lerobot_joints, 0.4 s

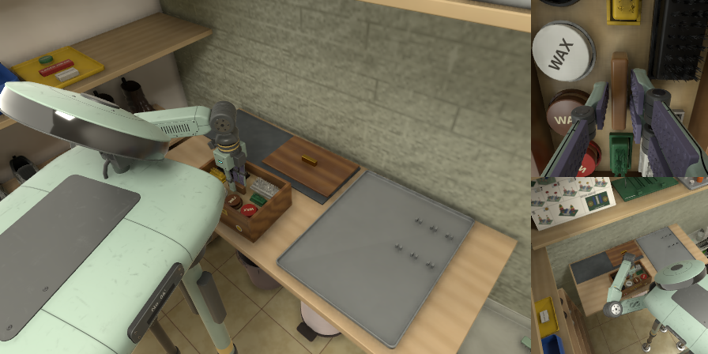R joints -78 112 60 137 54 93 -140, 499 0 93, 0 0 -100, 96 -27 0, 21. Torso joints 593. Base. Camera -162 -470 864, 64 35 -69, 41 -91 -8
{"j1.pos": -77.7, "j2.pos": 111.6, "j3.pos": 60.3, "j4.pos": 136.7, "j5.pos": 53.9, "j6.pos": 92.9, "j7.pos": -139.8, "grip.pos": 17, "t1.pos": 593.0, "forward.pos": 0.0, "left.pos": 0.0, "turn_left.pos": 0.0}

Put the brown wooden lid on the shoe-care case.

{"j1.pos": -72.6, "j2.pos": 114.9, "j3.pos": 57.9, "j4.pos": 128.1, "j5.pos": 50.7, "j6.pos": 96.9, "j7.pos": -139.0, "grip.pos": 17, "t1.pos": 592.7, "forward.pos": 0.0, "left.pos": 0.1, "turn_left.pos": 0.0}
